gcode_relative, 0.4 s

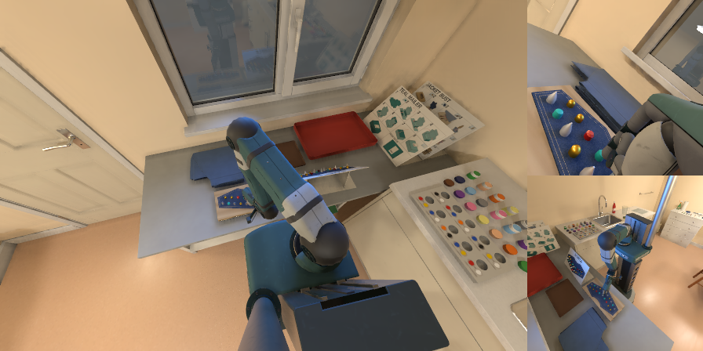R 382 184 68, 22 19 -96, 90 34 28, 0, tips 21 44 80, 17 48 124, 6 43 74. Base. Camera 5 160 933, 50 -9 -86, -19 -98 0

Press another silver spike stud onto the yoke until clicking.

G91 G1 X-11.6 Y-1.7 Z-12.2 A-0.1 B0.1 C0.3 S0.0
